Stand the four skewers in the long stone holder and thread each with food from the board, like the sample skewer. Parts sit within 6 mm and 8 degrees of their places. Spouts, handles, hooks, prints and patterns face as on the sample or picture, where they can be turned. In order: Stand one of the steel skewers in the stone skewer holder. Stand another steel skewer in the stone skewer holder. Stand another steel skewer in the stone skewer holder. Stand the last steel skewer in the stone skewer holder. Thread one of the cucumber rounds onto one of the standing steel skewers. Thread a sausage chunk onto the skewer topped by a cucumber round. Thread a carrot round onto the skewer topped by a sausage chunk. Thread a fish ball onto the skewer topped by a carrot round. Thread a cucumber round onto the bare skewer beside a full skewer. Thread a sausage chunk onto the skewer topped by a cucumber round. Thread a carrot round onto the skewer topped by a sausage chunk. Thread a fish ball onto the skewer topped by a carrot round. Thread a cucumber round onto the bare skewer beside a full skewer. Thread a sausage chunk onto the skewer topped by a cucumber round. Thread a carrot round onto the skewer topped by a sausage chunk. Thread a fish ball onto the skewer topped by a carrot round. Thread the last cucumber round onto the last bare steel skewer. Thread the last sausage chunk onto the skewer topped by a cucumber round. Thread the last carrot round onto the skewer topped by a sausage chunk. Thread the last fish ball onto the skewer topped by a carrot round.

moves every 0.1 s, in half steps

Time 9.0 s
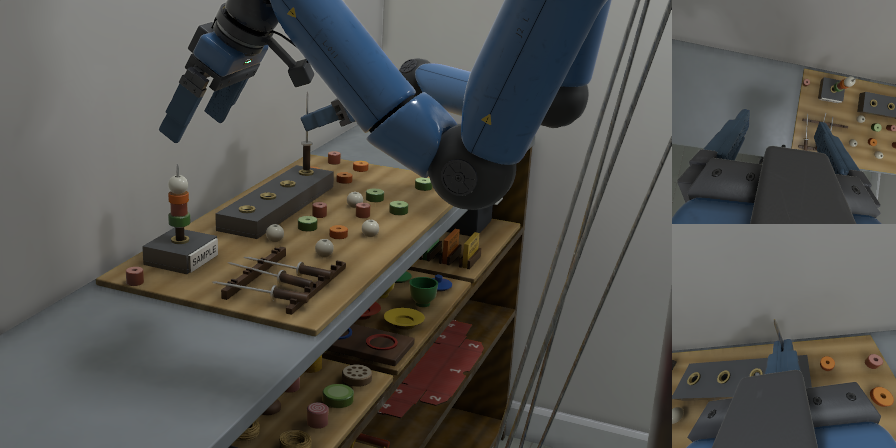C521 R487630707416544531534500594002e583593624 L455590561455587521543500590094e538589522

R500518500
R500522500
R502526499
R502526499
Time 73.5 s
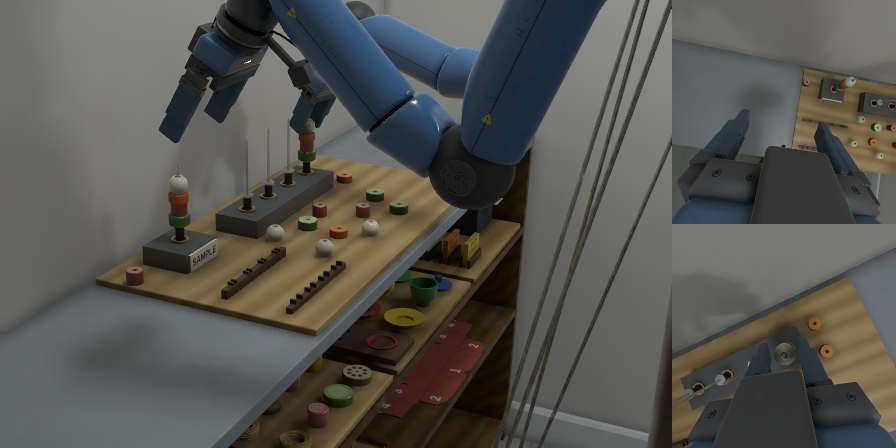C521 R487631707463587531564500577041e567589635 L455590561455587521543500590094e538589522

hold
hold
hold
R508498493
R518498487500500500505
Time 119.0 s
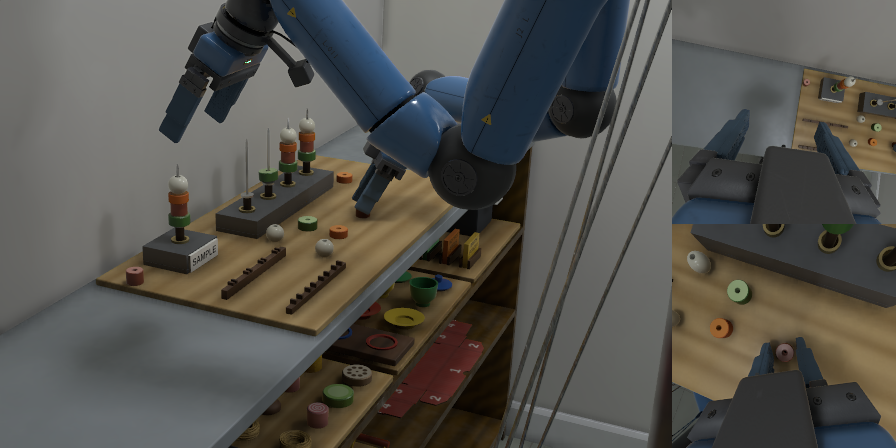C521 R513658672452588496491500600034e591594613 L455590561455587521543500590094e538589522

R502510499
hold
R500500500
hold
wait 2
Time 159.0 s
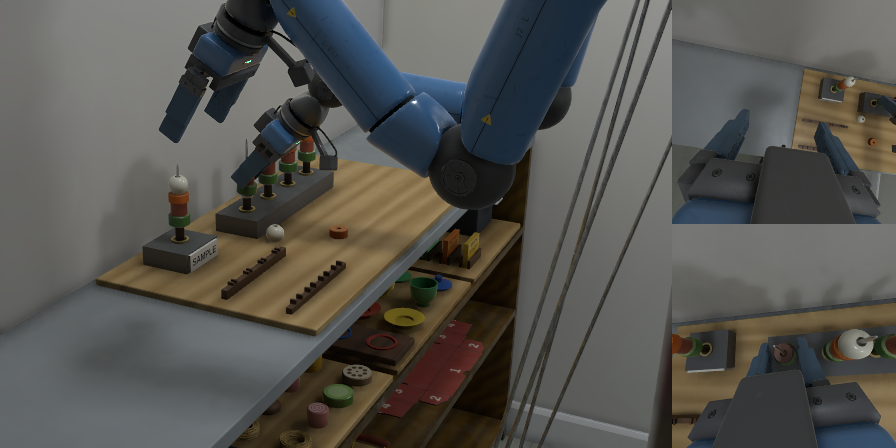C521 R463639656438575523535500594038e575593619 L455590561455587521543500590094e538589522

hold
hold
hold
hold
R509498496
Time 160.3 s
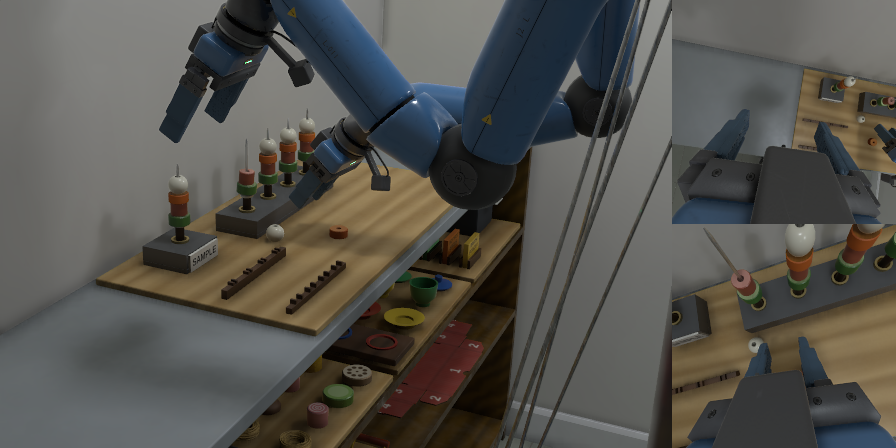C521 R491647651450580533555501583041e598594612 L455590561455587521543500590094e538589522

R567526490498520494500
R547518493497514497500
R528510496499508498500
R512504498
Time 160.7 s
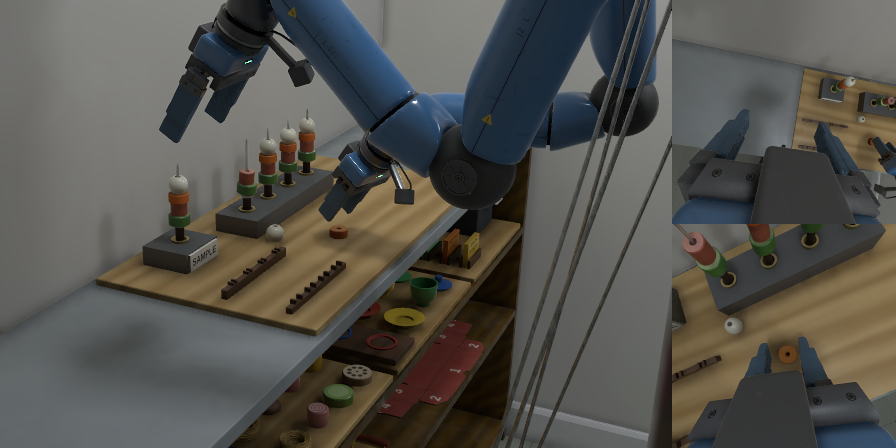C521 R502651649456582537565500576041e605593611 L455590561455587521543500590094e538589522

hold
hold
R500508500
R500516500
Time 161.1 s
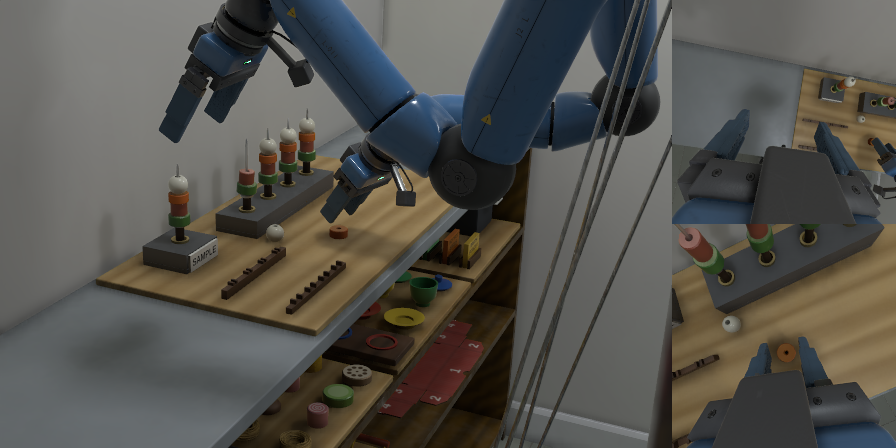C521 R502652649456582538565500576041e606592611 L455590561455587521543500590094e538589522

R500524500
R502528499497500499492
R500524500
R500518500500500500500
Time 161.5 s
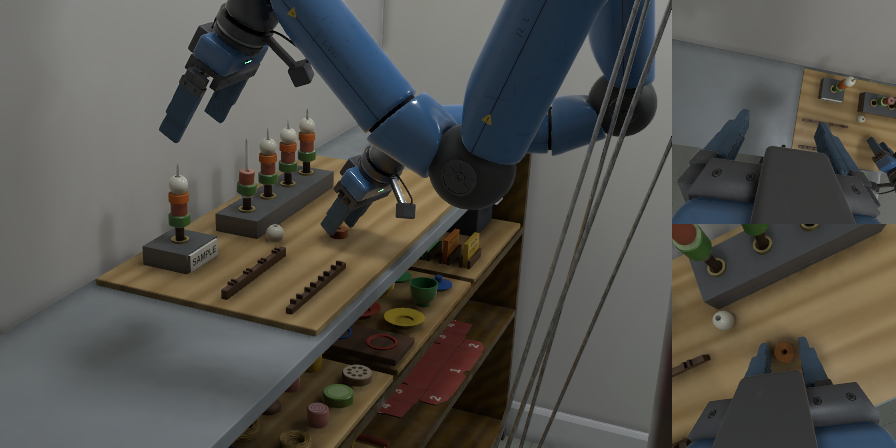C521 R502658649456582537565500576037e604593611 L455590561455587521543500590094e538589522

R500510500500500500492
R500502500500500500492
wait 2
R500500500500500500492
hold
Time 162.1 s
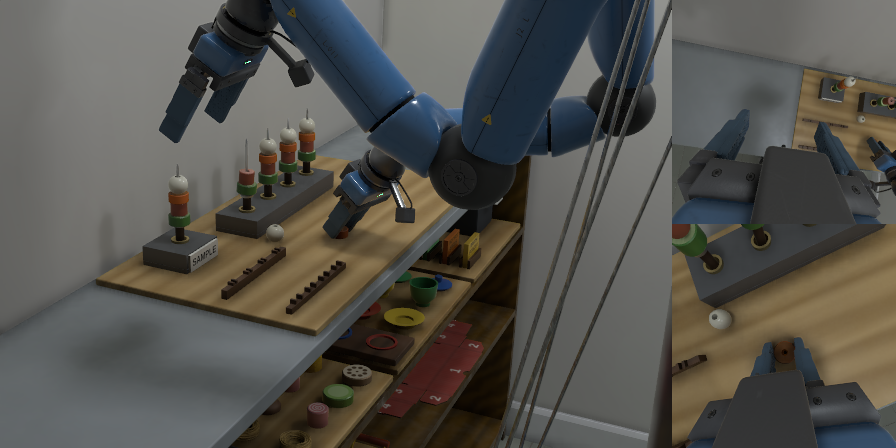C521 R502659649456582537565500576030e604593611 L455590561455587521543500590094e538589522

hold
R500486500
R498470501
R485446501500496500500
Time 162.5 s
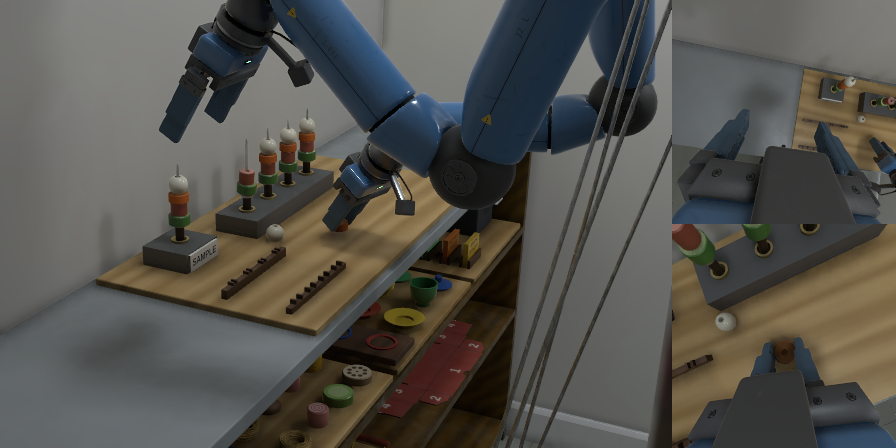C521 R502654649456582537564500577030e605593611 L455590561455587521543500590094e538589522

R471424502500490500500
R455412504500486500500
R443412507500484500500
R434414508500482500500
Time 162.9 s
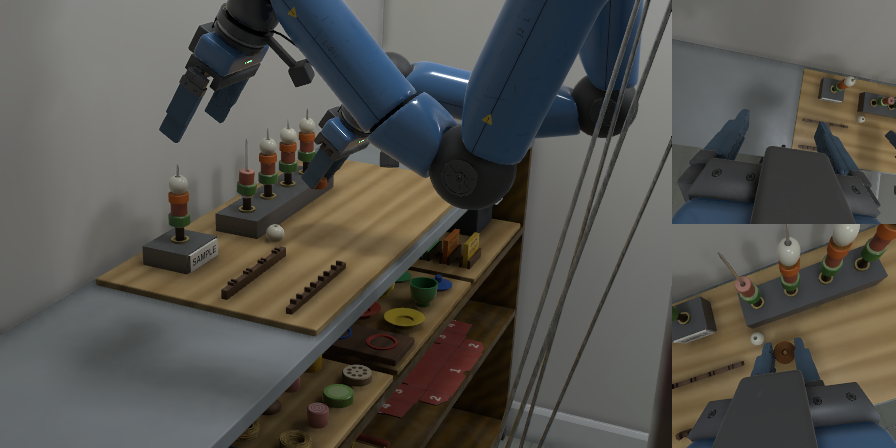C521 R491635650452582531555500583030e598594612 L455590561455587521543500590094e538589522

R430418507500480500500
R427422506500480500500
R424428510500482500500
R421448517500482500500
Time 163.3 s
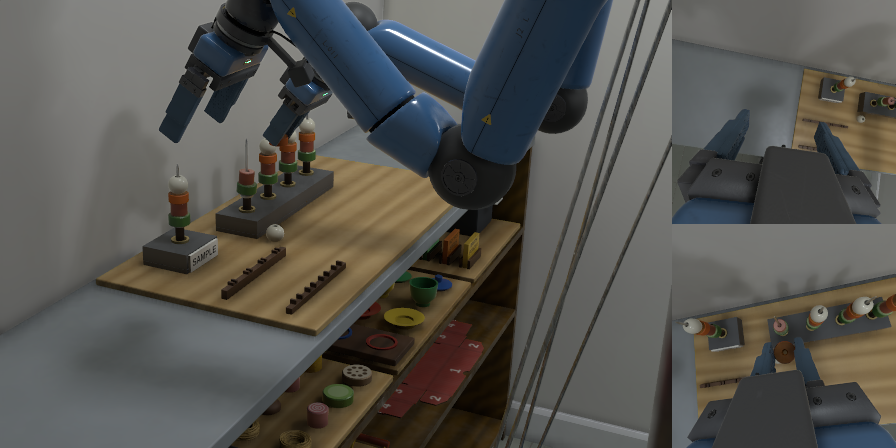C521 R474619652448582524542500591030e581594617 L455590561455587521543500591094e538589522

R421472522500484500500
R441490520500488500500
R465498515
R486500508501498502500
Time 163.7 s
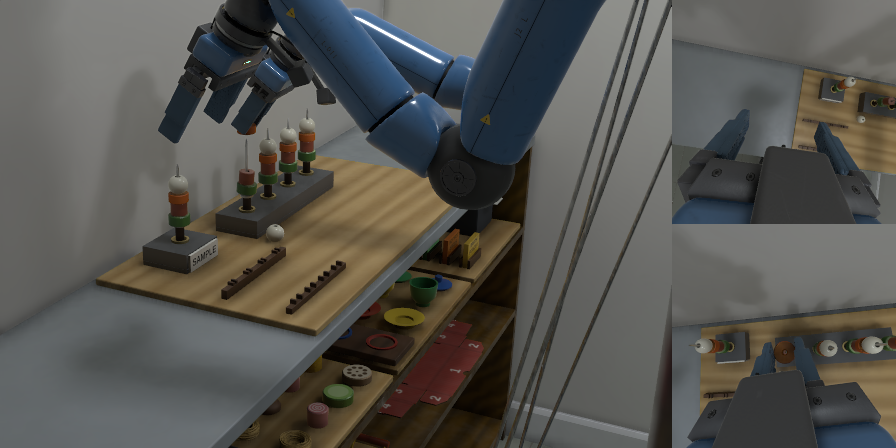C521 R463617656447582520535500594030e568591621 L455590561455587521543500590094e538589522

hold
hold
hold
R499510498
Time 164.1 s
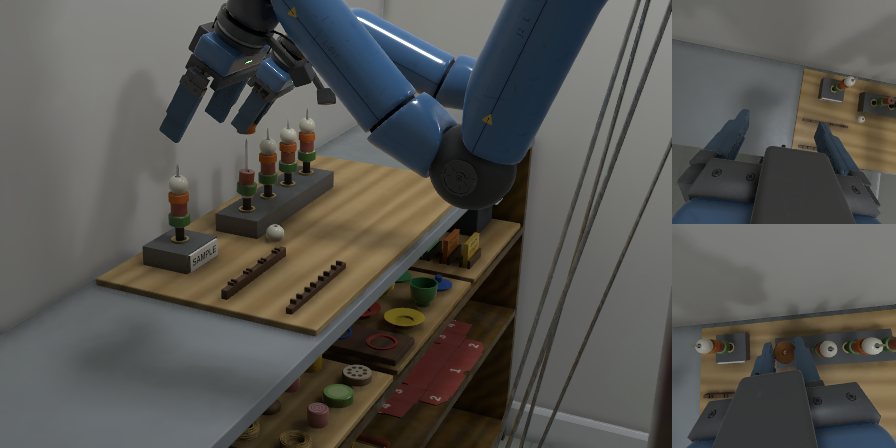C521 R463617656446582520535500594030e568591621 L455590561455587521543500590094e538589522

R499518498
R500522500
R500524500500498500500
R502534499
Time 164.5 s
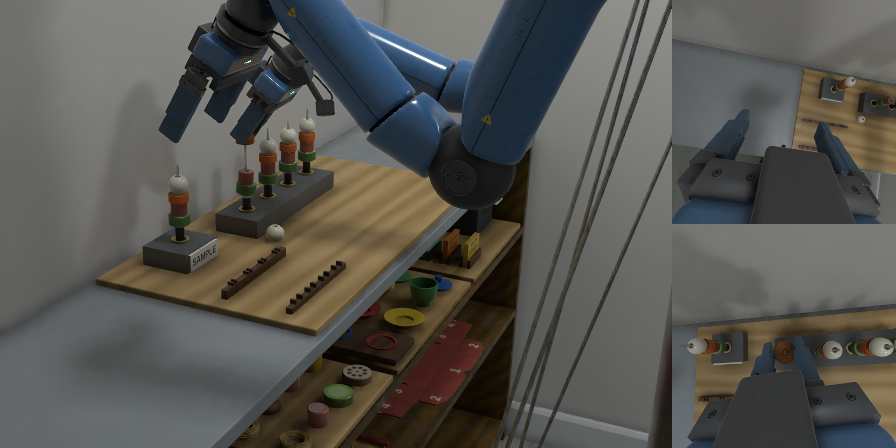C521 R463622656446582520534500594030e569591621 L455590561455587521543500590094e538589522

R502550499
R500560500
R500562500
R503548501
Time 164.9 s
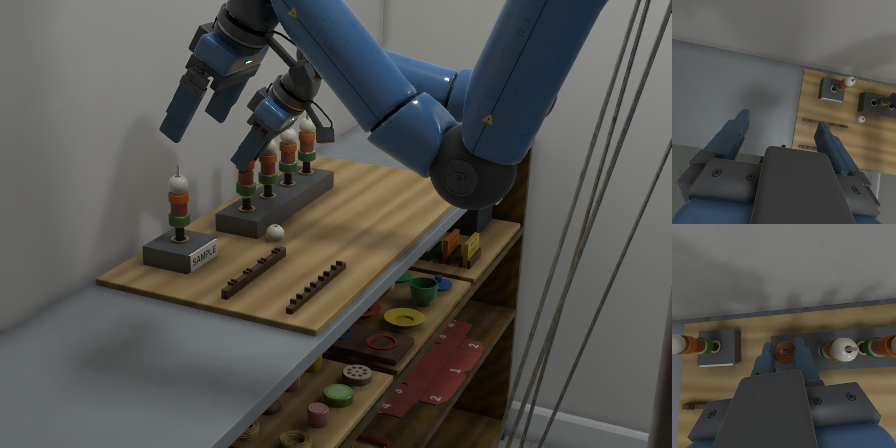C521 R463633656446582520534500594030e570592620 L455590561455587521543500590094e538589522

R503532501
R504522499
hold
hold
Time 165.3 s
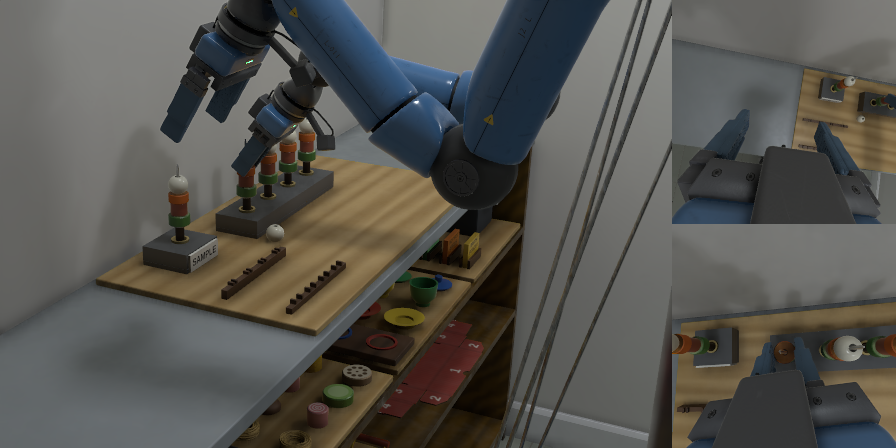C521 R463635656445581520534500594030e571592620 L455590561454586521543500590094e538589522

hold
R501508502499500496513
R501502502
R500500500
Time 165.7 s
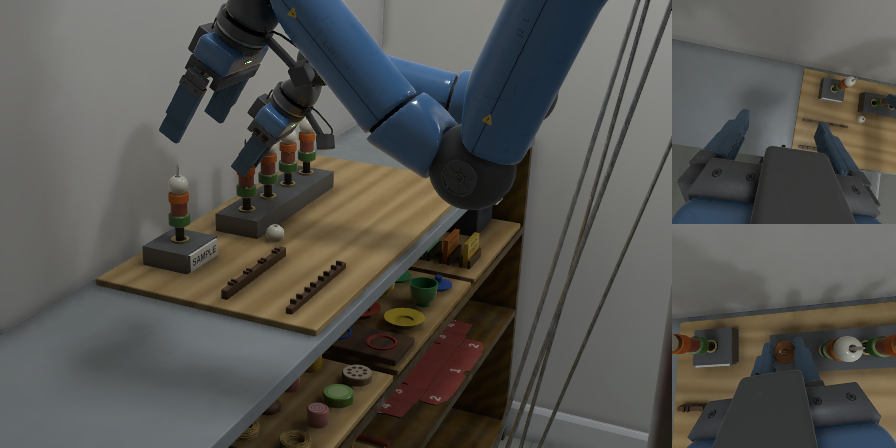C521 R463635656446582520534500594035e571592620 L455590561455587521543500590094e538589522

hold
hold
hold
hold
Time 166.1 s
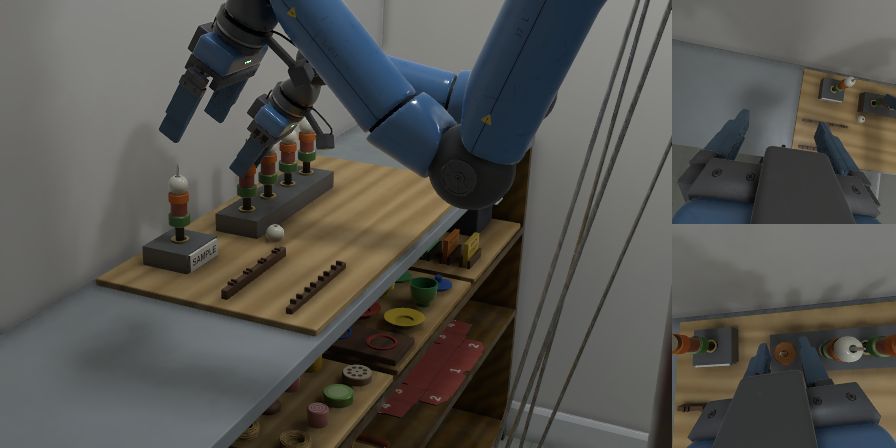C521 R463635656446582520534500594043e570592620 L455590561455587521543500590094e538589522

hold
hold
R511498496
R526496490500500500497
R542496482500502500500
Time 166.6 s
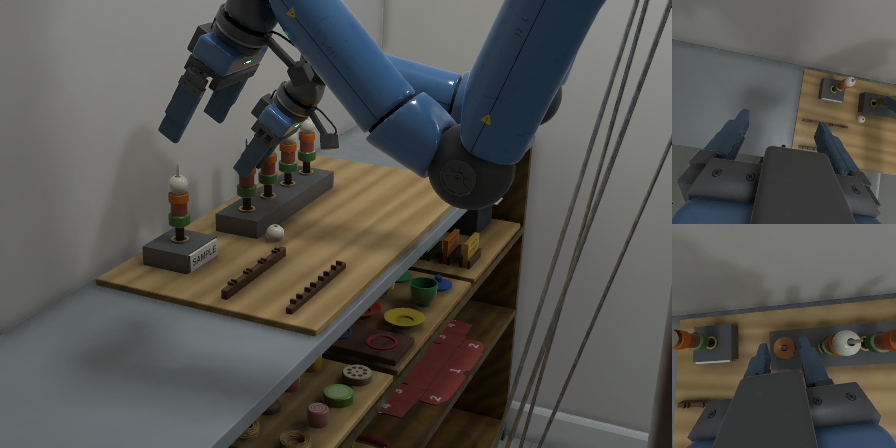C521 R465635655446582520534500594043e573592620 L455590561455587521543500590094e538589522

R551502472
R540520465500504500500
R523540464500506500500
R512560465500508500500
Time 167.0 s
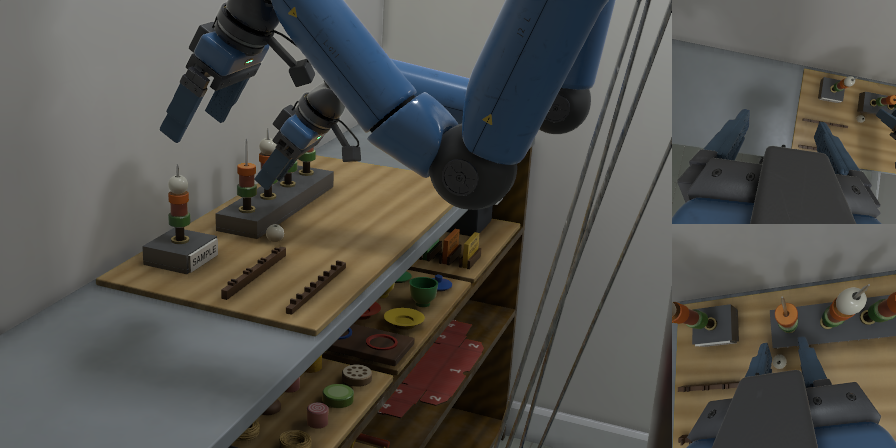C521 R474639648447582521537500593040e583594616 L455590561455587521543500590094e538589522

R509568469500510500500
R509554477500508500500
R506532487
R502514493
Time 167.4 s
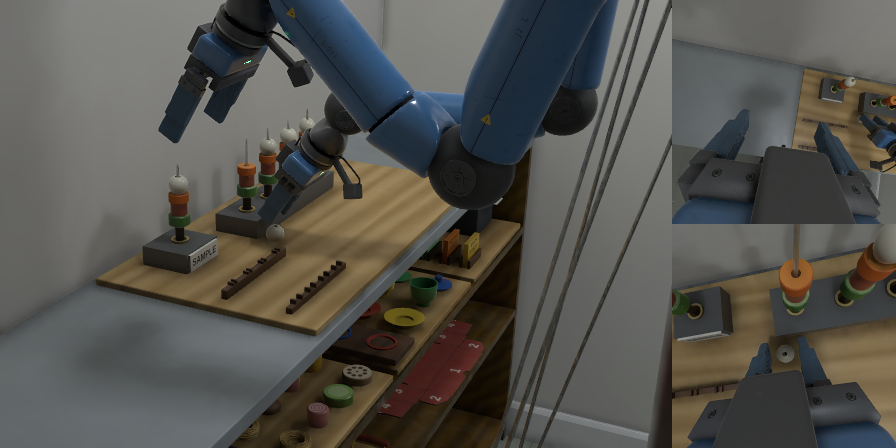C521 R476651643448582525542500591040e585594615 L455590561455587521543500590094e538589522

R501504497
hold
hold
R500506500
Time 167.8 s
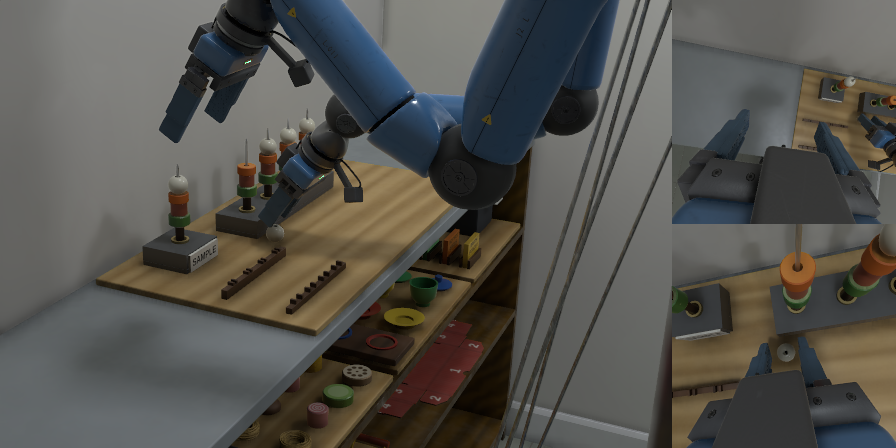C521 R476651642448582524542500591040e585594615 L455590561455587521543500590094e538589522

R500514500
R500522500
R500528500500502500486
R502524499
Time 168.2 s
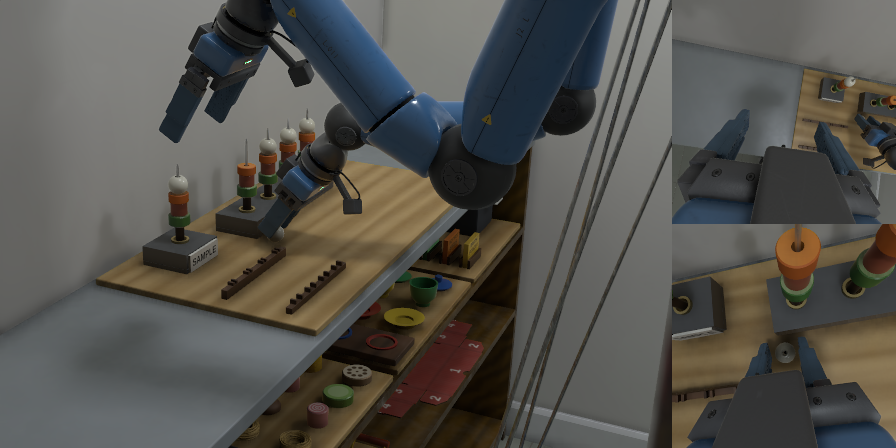C521 R476657642449582525543500590040e584594615 L455590561455587521543500590094e538589522

R502518499
hold
R502506499
hold
hold
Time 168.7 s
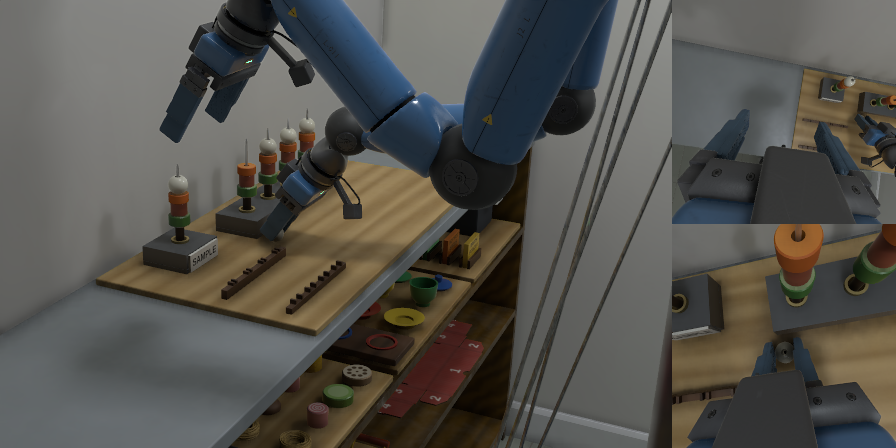C521 R476658642448582525543500590027e583594615 L455590561455587521543500590094e538589522

hold
hold
R502494499
R502480499
R498456501
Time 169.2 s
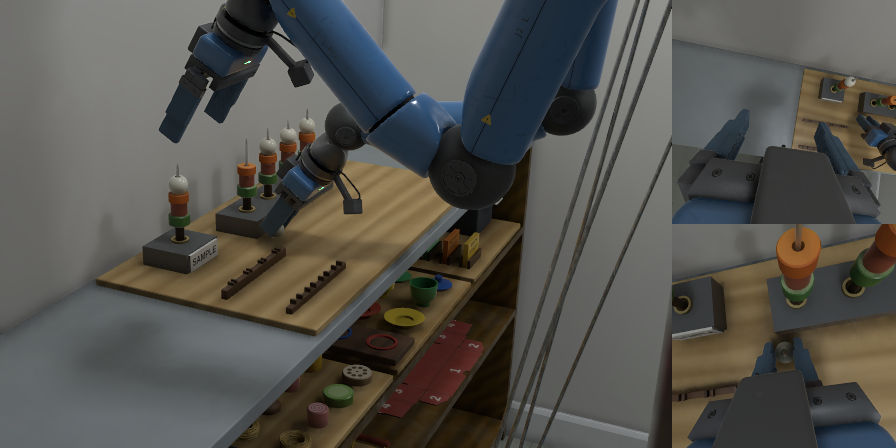C521 R476655642449582525543500590027e584594615 L455590561455587521543500590094e538589522

R501434502
R500416504
R498408505
R494408513500496500500
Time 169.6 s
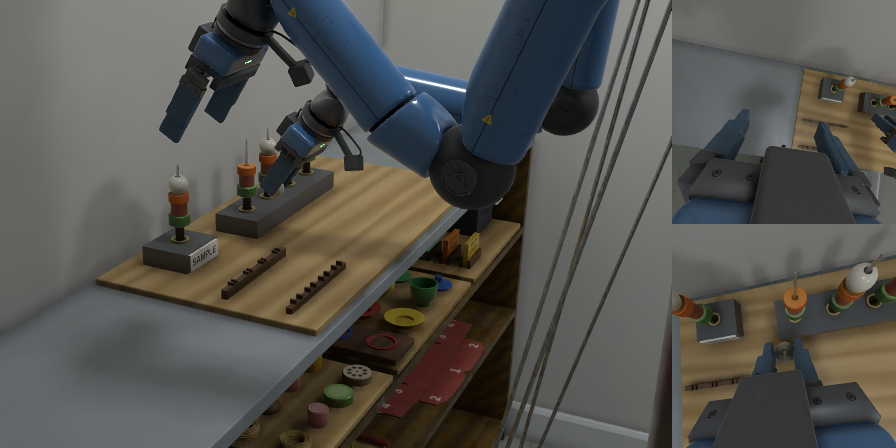C521 R476636643448582524543500591027e585594615 L455590561455587521543500590094e538589522

R488410524500494500500
R481416535500494500500
R474426540500494500500
R462446540501492502500
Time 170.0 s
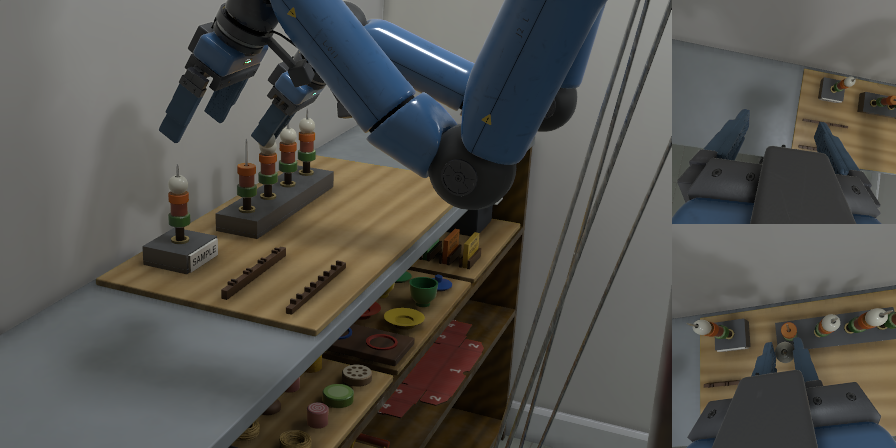C521 R472620650447582522538500592027e577593618 L455590561455587521543500590094e538589522

R452468537501492502500
R461488526
R473498514500498500500
R487500505
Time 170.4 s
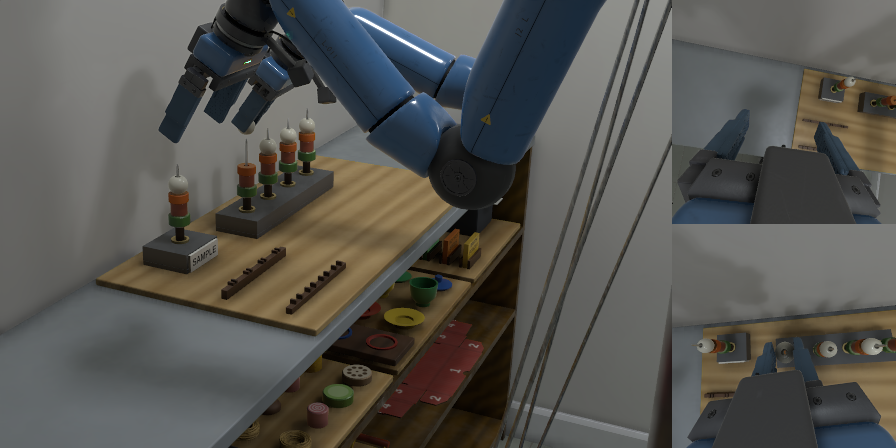C521 R463616656446582520535500594027e568591621 L455590561455587521543500590094e538589522

hold
hold
hold
hold
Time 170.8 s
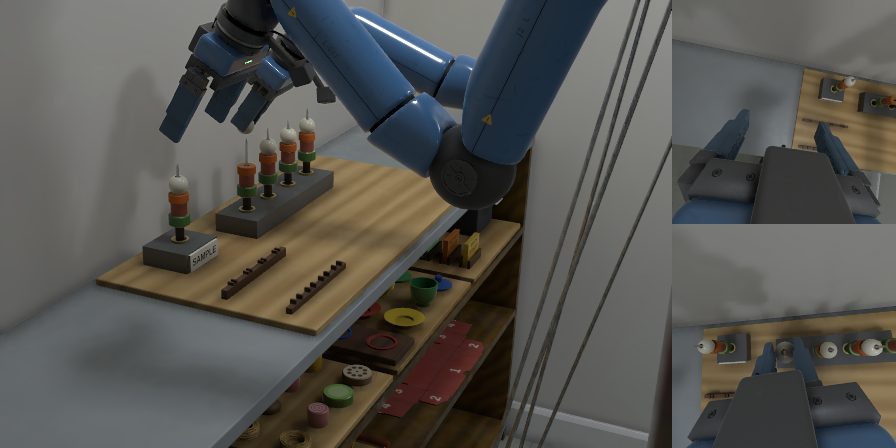C521 R463616656446582520534500594027e568591621 L455590561455587521543500590094e538589522

R500508500
R500516500
R502518499
R502518499
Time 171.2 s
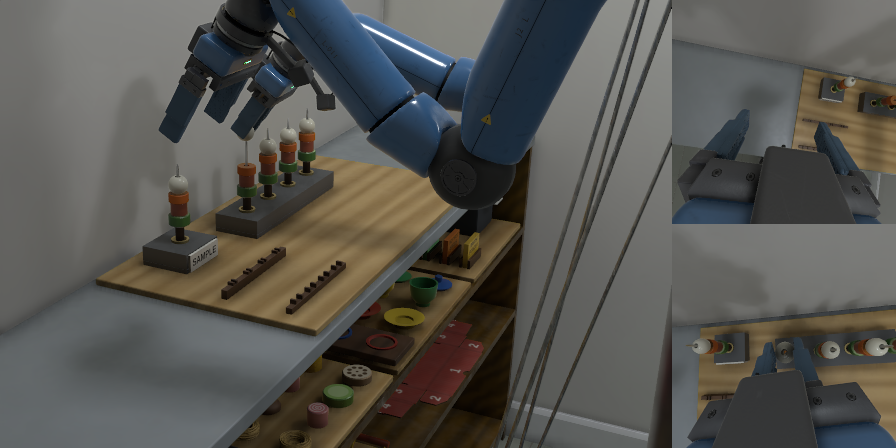C521 R463619656446582520534500594027e568591621 L455590561455587521543500590094e538589522

R500524500
R500532500
R502540499
R500542500
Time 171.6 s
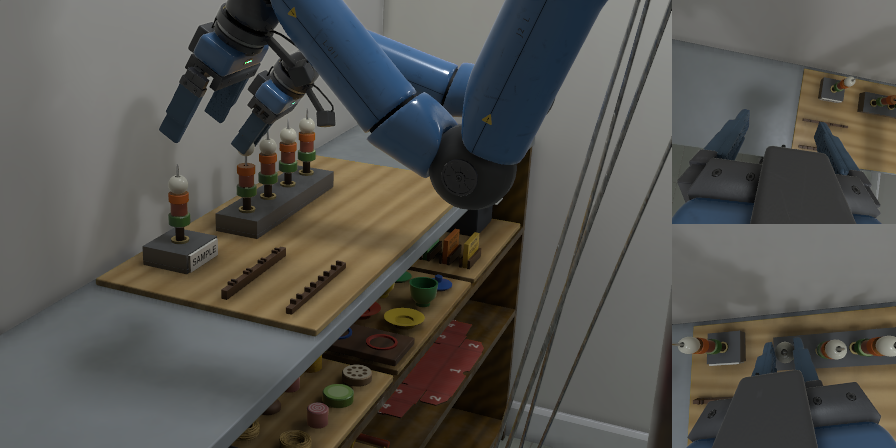C521 R463626656446581520534500594027e570592621 L455590561455587521543500590094e538589522

R500534500
R500522500
R500510500
R502506499
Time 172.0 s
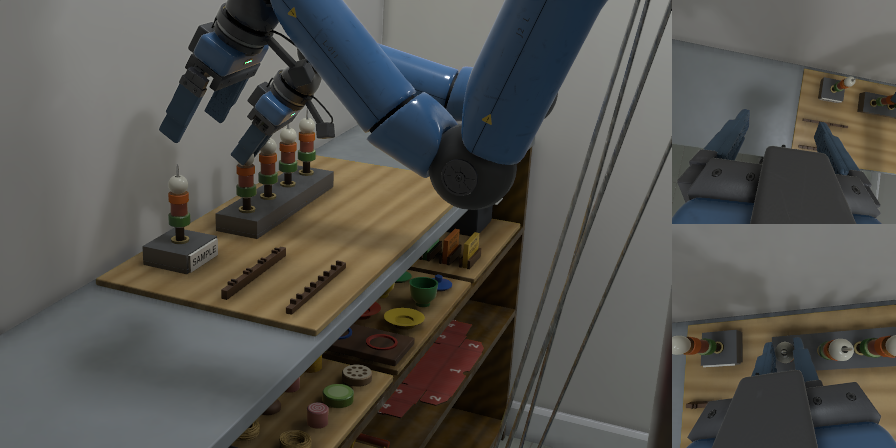C521 R463630656445581520534500594027e570592620 L455590561455587521543500590094e538589522

hold
hold
R501504502499500498514
hold
R500502500
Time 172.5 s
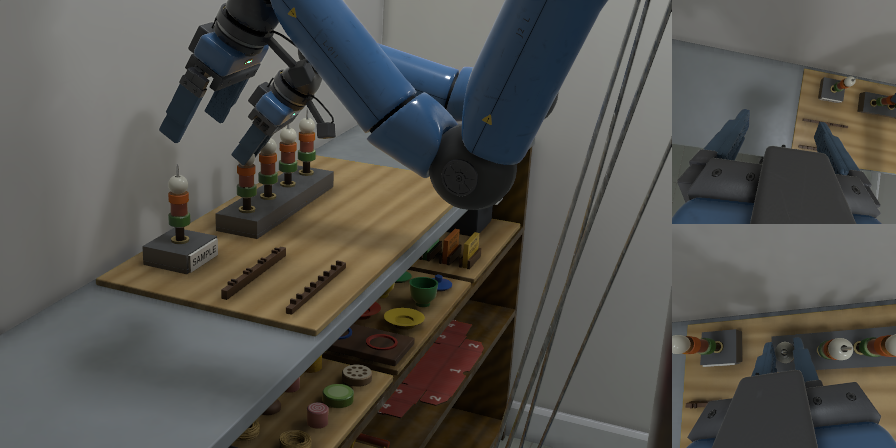C521 R463630656445581520534500594027e571592620 L455590561455587521543500590094e538589522

hold
hold
hold
hold
hold
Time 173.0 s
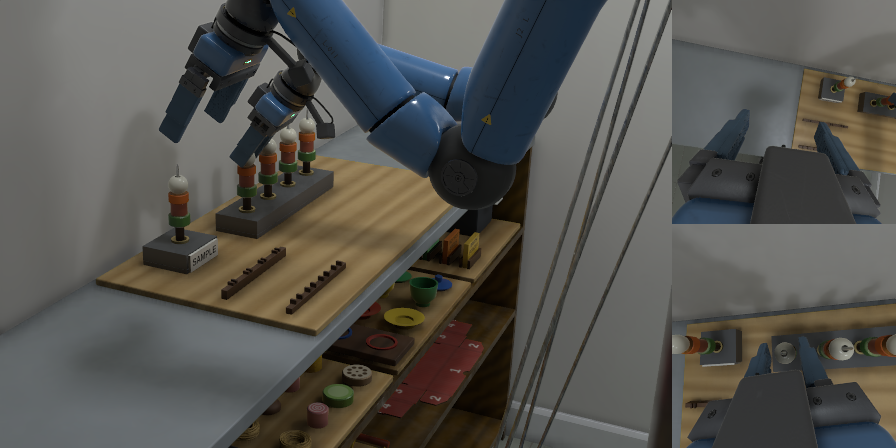C521 R463630656446582520534500594041e570592620 L455590561455587521543500590094e538589522

hold
R509498496
R522496491
R541492484
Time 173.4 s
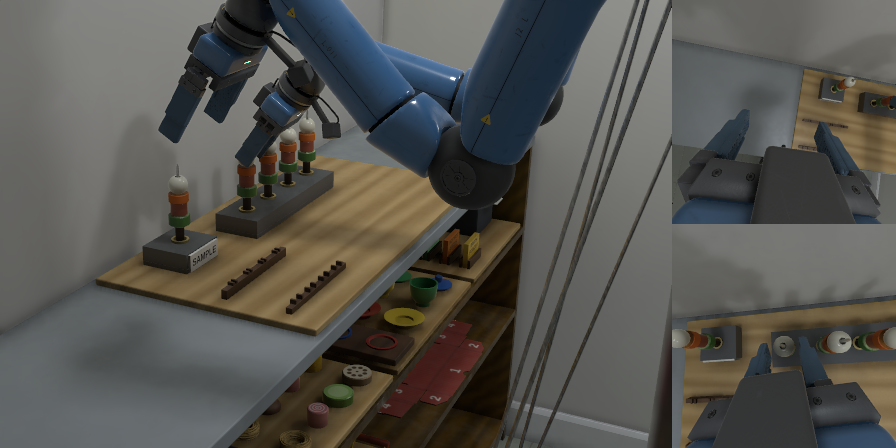C521 R466630655446582520534500594041e573592620 L455590561455587521543500590094e538589522

R558486478500500500529
R567480474
R570476476
R562474478
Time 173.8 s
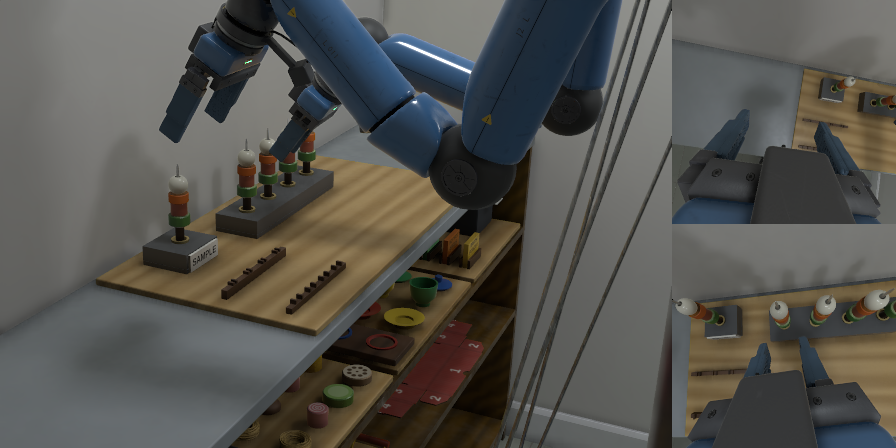C521 R481625649446582520535500594050e586594615 L455590561455587521543500590094e538589522

R552472480
R537478486
R522486491499500498500
R509494496
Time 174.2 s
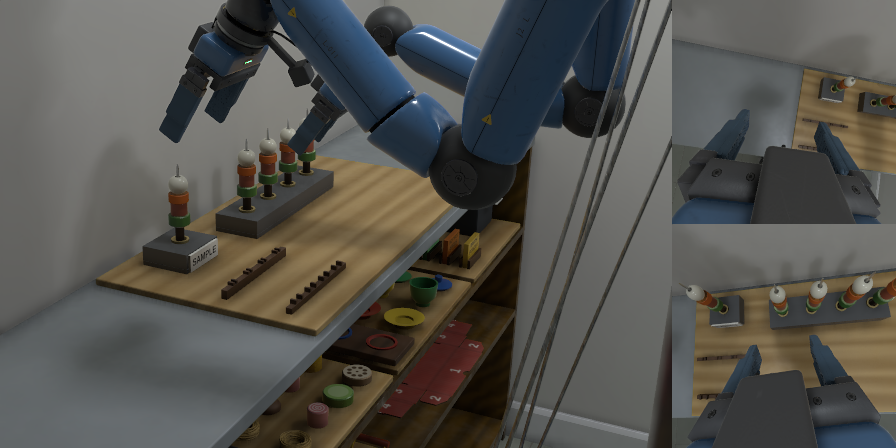C521 R489621647446582520534500594070e594594613 L455590561455587521543500590094e538589522

hold
R500500500
hold
hold
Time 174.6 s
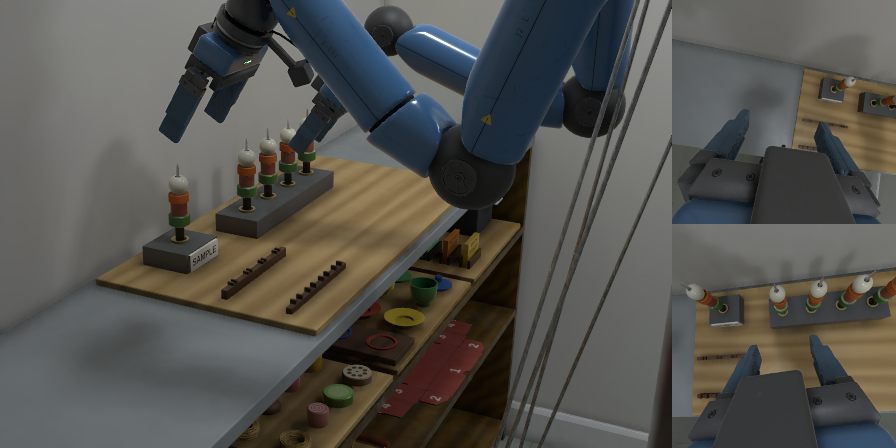C521 R489621646446582520534500594070e594594613 L455590561455587521543500590094e538589522

hold
hold
hold
hold
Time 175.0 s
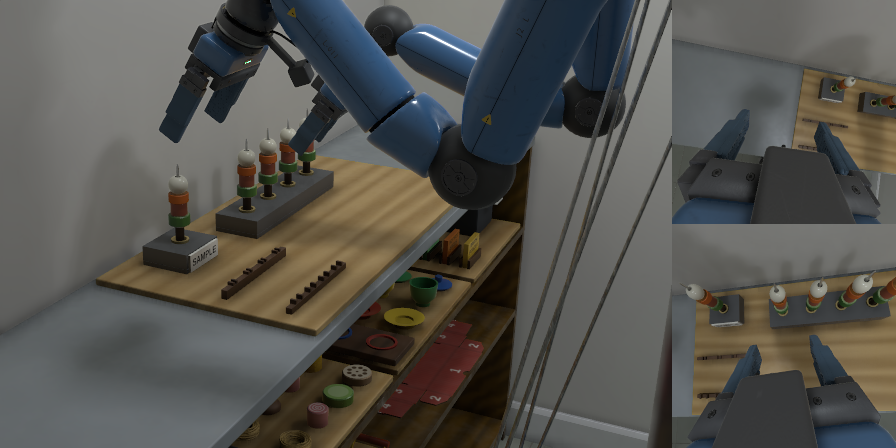C521 R489621646446582520534500594070e594594613 L455590561455587521543500590094e538589522

done
